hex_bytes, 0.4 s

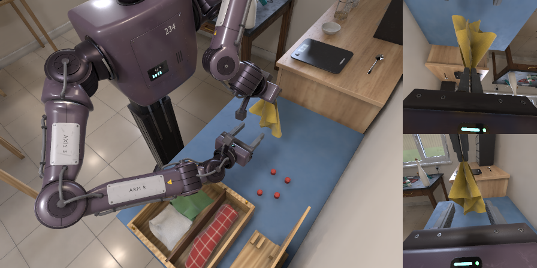R 94 648 472, 64 16 75, 76 0 -65, 63. L 150 561 550, 42 77 48, -76 0 65, 3. Base. Camera 901, -8 80 59, 99 10 0

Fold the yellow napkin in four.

84C8339E97EC8228139E4800800800800800800F5A800800800
